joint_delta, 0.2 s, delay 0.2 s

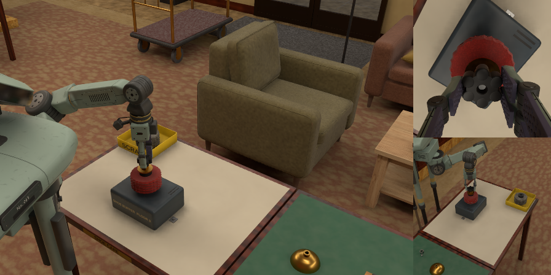R joints -32 103 60 120 63 108 158, 532 -181 210, 0 0 -100, 96 27 0, 43. Torso joints 615. Base. Camera -506 -698 1047, 80 24 -55, 29 -96 1

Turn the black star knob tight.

R499502501500499498491514 B500500500
